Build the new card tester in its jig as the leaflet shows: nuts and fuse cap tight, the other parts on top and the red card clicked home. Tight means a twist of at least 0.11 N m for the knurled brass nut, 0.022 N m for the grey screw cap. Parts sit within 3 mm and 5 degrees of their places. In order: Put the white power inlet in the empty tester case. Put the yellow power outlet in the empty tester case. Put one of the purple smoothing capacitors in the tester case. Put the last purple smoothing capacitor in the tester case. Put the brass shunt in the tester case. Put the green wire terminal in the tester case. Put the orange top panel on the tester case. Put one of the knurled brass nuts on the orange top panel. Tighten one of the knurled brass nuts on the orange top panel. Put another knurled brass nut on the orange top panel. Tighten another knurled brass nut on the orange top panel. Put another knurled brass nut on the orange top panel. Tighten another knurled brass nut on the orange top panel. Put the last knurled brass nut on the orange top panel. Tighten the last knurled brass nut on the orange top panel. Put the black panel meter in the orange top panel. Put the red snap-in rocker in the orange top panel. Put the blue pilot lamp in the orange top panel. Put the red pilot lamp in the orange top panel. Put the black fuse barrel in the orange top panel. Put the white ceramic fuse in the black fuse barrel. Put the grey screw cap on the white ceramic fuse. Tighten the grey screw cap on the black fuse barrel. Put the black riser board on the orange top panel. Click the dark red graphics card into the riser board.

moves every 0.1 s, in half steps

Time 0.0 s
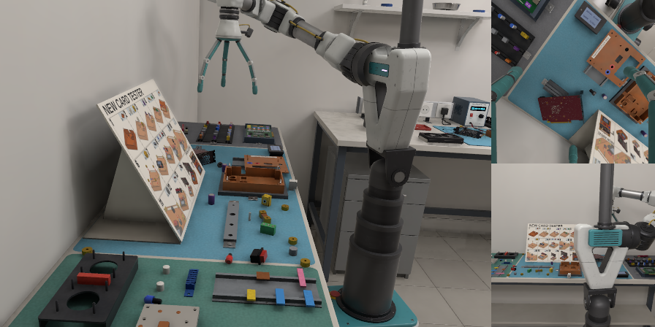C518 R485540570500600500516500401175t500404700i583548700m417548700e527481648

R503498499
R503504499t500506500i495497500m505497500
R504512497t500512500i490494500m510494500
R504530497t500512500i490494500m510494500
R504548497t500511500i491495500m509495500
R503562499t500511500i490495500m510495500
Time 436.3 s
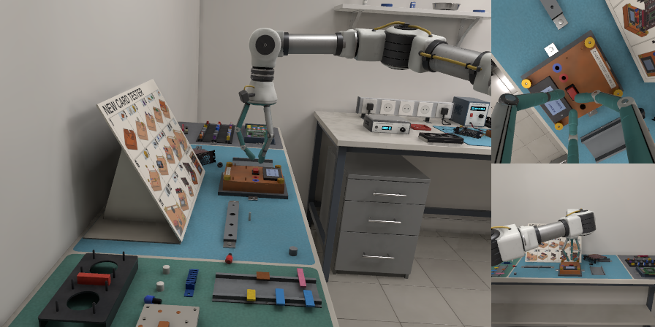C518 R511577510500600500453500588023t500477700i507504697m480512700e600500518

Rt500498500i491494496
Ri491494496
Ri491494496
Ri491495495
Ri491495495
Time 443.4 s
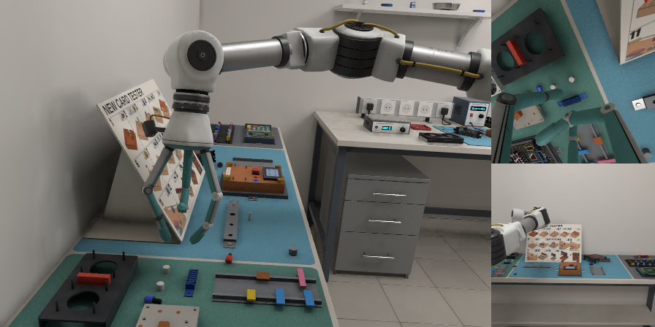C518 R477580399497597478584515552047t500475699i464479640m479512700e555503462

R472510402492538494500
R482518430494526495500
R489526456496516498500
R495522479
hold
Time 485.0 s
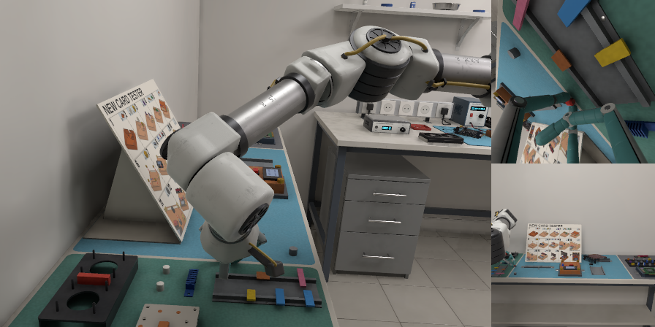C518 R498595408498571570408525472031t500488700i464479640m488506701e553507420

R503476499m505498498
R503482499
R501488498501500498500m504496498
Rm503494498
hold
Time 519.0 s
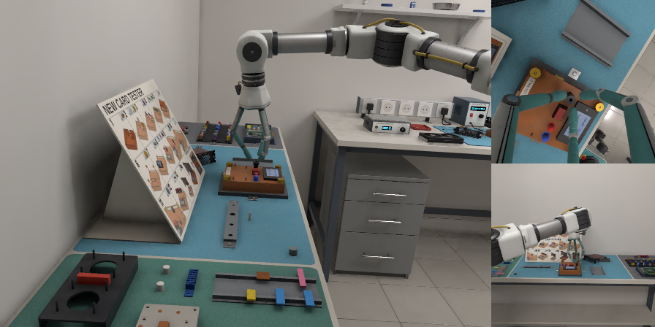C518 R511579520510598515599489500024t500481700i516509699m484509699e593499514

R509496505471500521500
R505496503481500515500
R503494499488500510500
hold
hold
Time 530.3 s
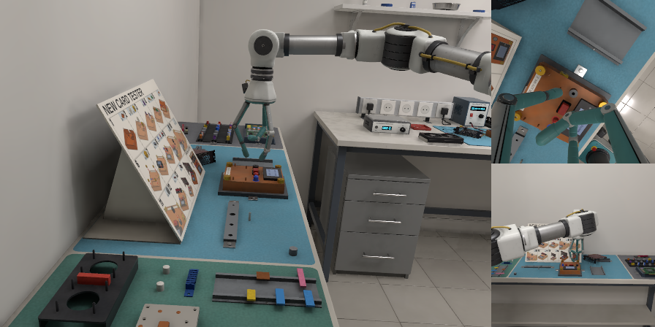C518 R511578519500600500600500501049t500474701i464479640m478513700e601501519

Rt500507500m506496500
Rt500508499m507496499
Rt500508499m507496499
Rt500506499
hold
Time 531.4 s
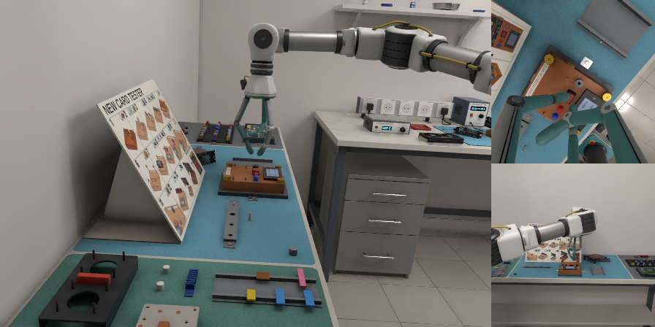C518 R511574513501600495600500508032t500487700i464479640m489507699e600500518

R490512380466458500500
R490518364462454503500
R490520359459452506500
R489520357460452508500e470542484
R489522361459454510500e465542481
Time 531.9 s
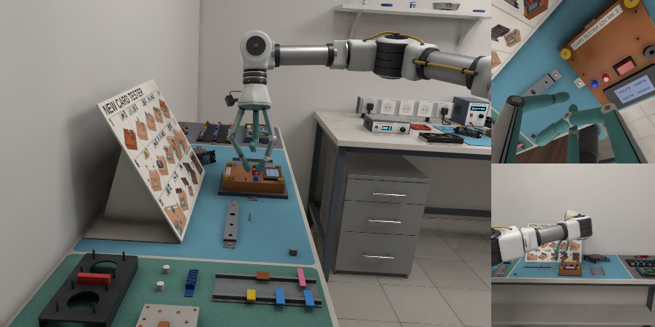C518 R508578484505595469591508540032t500487700i464479640m489507699e594507516

R492520376463460510500
R495520398469468511500
R497524428477478509500
R497530453486486506500
R499524477
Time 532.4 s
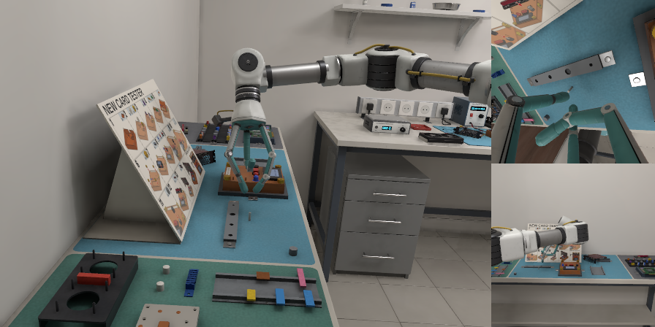C518 R507582464508588453580523556032t500487700i464479640m489507699e590514513

R501512489
hold
hold
hold
R504510493
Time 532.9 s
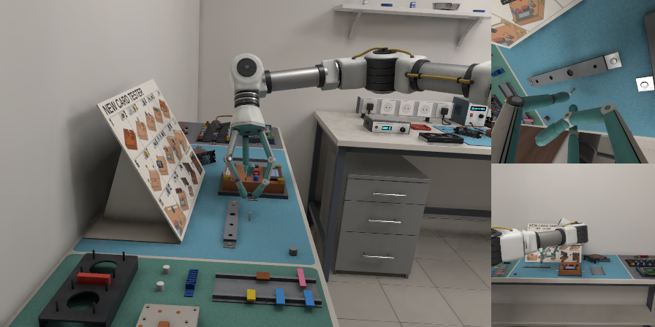C518 R506584462508587451579525557032t500487700i464479640m489507699e589516513

R505520487
R506530480
R505534478
R505532478
R504528479
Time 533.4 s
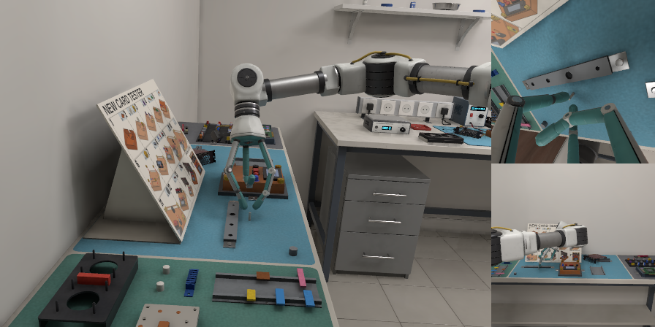C518 R507591458508587451579525556032t500487700i464479640m489507699e589518512

R505520482
R505514487
R502506492
hold
hold
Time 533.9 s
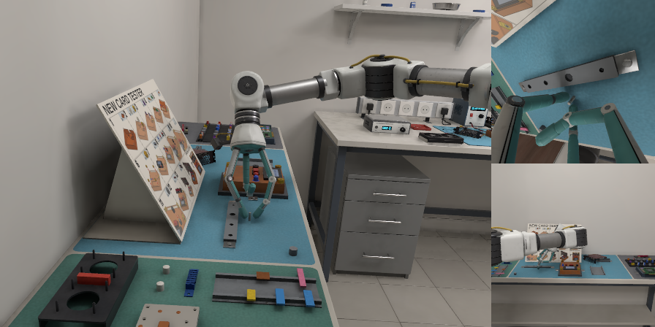C518 R507594456508587451579525556032t500487700i464479640m489507699e589520512

hold
R504498497
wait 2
Rt500502501m503498500
hold
Rm503498499
Rt500504500m504497499
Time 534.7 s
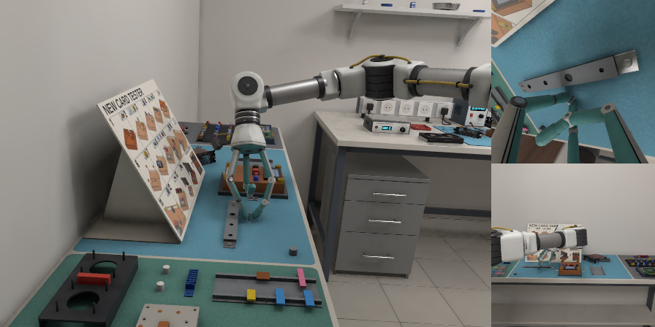C518 R508594456508587451579525556028t500489700i464479640m492505699e589520512

Rt500504499
Rt500504499m503498499
Rt500505498m504497499
Rt500505498
Rm504496498
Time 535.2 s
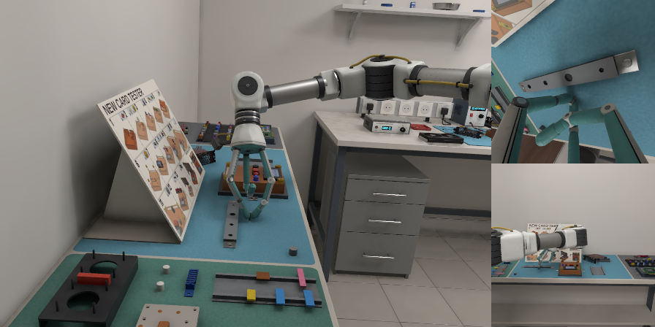C518 R508594456508587451579525556025t500492699i464479640m494505699e589520512

Rm503494498
Rt500504499
Rt500503500
hold
hold
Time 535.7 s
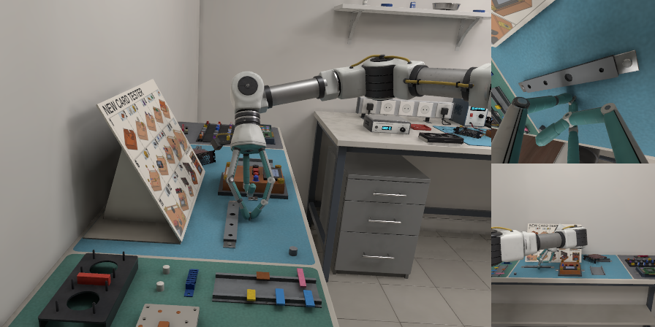C518 R508594456508587451579525556025t500491700i464479640m494504699e589520512

R501492498
R501488498
R501480498
R502476496
R502476496
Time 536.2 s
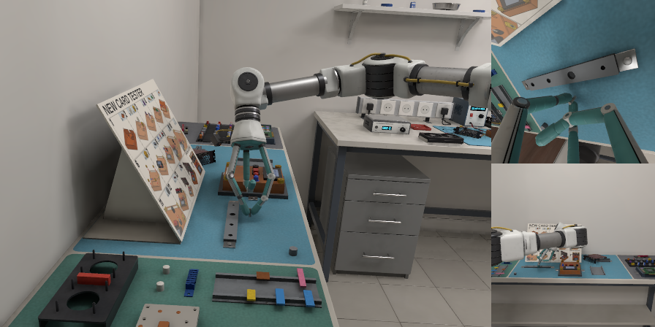C518 R507592456508587451579525556025t500491701i464479640m494504699e589519512

R502480496
hold
hold
hold
R503488499
R503480499
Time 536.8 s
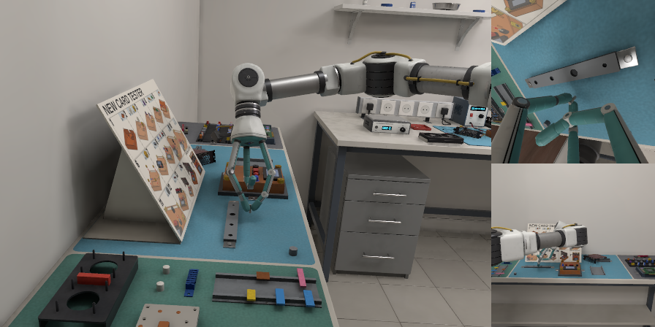C518 R507589456508587451579525556025t500491701i464479640m494504699e589518512

R503462499
R502448501500502500500
R502436513502504501500e506470505
R505434530504508500500
R507442556507512499500
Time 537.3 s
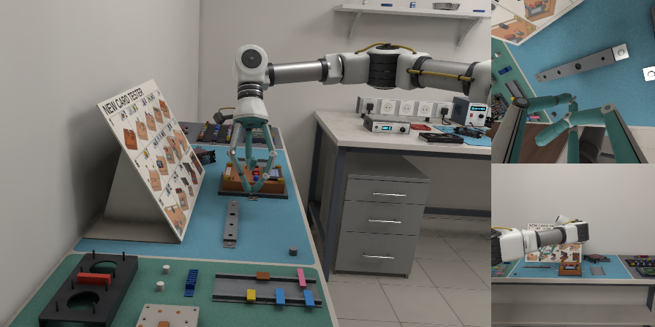C518 R508578460506587452580524554025t500491701i464479640m494504699e590513514

R509454577510518498500
R511472600512522499500
R512484615514526498500
R514492625516528499500
R513494626516530499500
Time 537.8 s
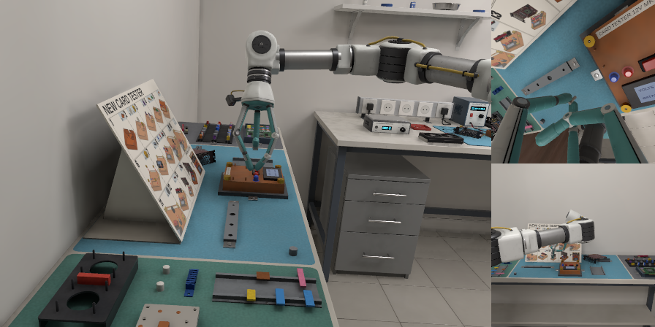C518 R509574483499591459589519541025t500491701i464479640m494504699e599509519

R513496626515530501500e541492521
R513498626514530503500e537490519
R511498621514530503500
R512500615512528502500
R510514598510524503500
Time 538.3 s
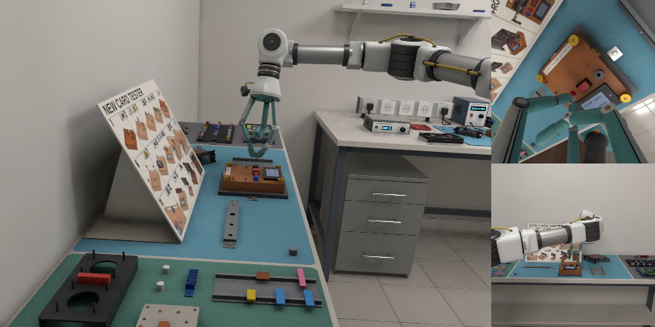C518 R511574510490595469596517523025t500491701i464479640m494504699e607507523

R508528576508518502500
R506538548506512501500
R505534525
R502522510502504501500
R502508501502502501500
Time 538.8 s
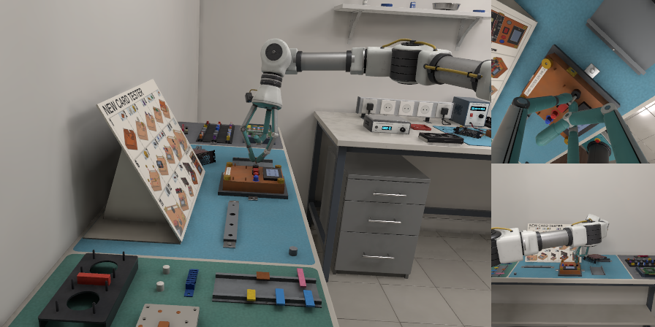C518 R511581520487595473597518516025t500491701i464479640m494504699e610510524

hold
hold
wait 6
R502498496
R502500496
hold
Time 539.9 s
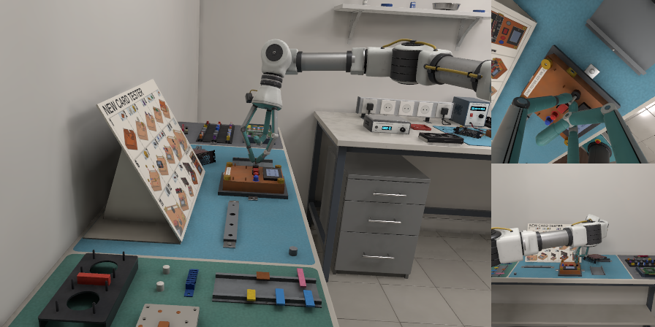C518 R511582520487596473597518516025t500491701i464479640m494504699e610510524

R502502496
hold
R502500496
R502500496
hold
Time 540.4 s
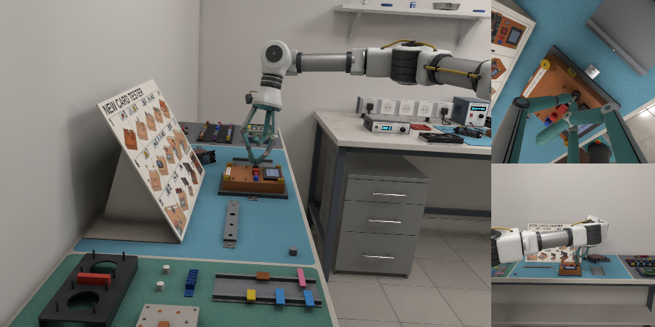C518 R511582520487596473597518516025t500491701i464479640m494504699e610510524

R501500498496500503500
R503500499490500506500
R504502505484500510500
R508502506479500509500
R507504508476500512500
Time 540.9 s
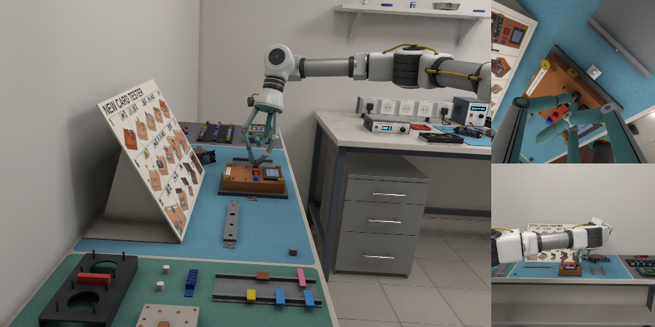C518 R511583520483593466596523514025t500491701i464479640m494504699e612513525

R506504505473500513500
R507504504481500510500
hold
hold
R500496496
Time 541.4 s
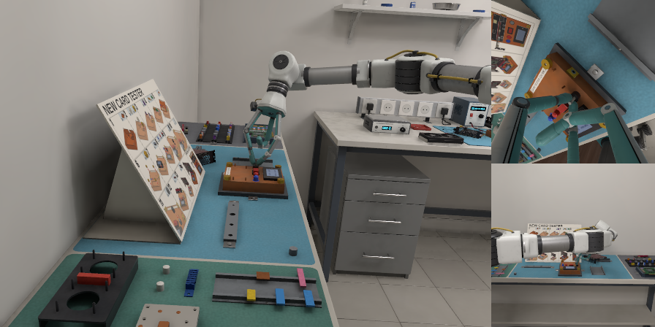C518 R512584520478587455595530511025t500491701i464479640m494504699e614516526

hold
hold
hold
R504500497
R504502497
hold
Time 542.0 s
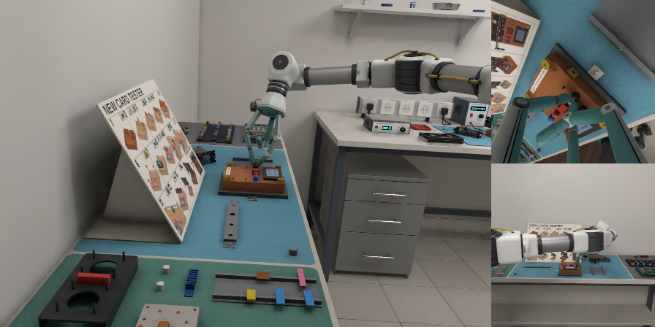C518 R512584520478587455595530511025t500491701i464479640m494504699e614517526

hold
hold
hold
Rt500498499m498501499
hold
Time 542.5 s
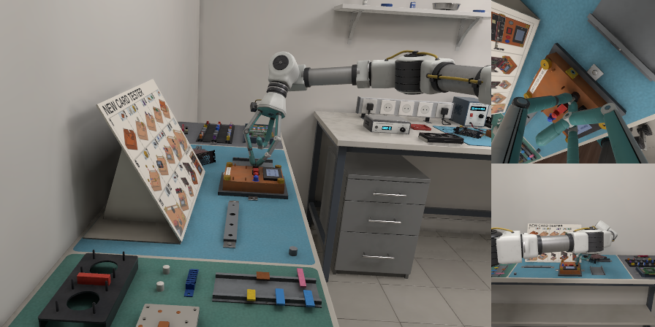C518 R512584520478587455595530511025t500491700i464479640m494503698e614517526

hold
Rt500497500m497502500
R502496496t500496501m496502501
Rt500497500
Rt500499500
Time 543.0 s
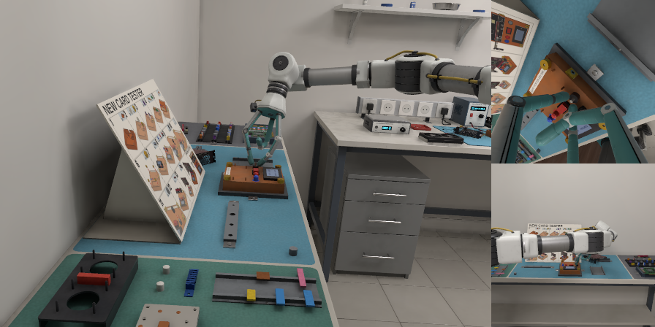C518 R512584520478587455595530511032t500486700i464479640m489506698e614517526

Rt500501499m499501501
hold
Rm500500501
hold
hold
R503486499
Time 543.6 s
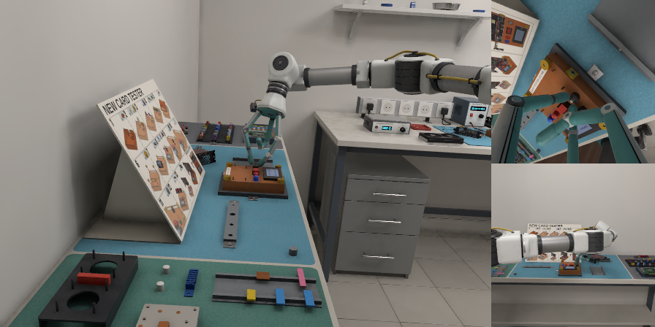C518 R512584520478587455595530511032t500487699i464479640m488507700e614517526

R505474503
R506462505
R506462505
R505472503
hold
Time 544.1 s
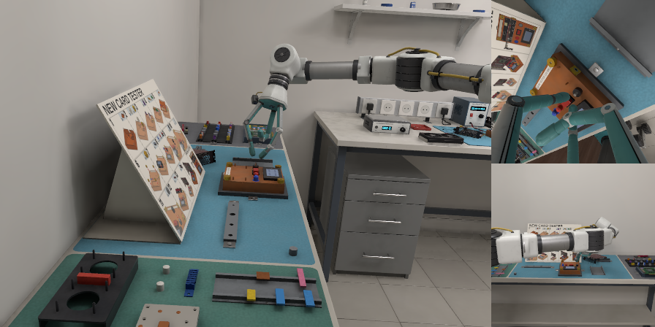C518 R512578522478587455595530511032t500487699i464479640m488507700e615515526

hold
hold
R503482490502498501500t500496500i516509533m497502500
R504468479504494502500t500495500i552530560m496503500
R507466456509486505500m496502500
R513476432512478506500e516482504
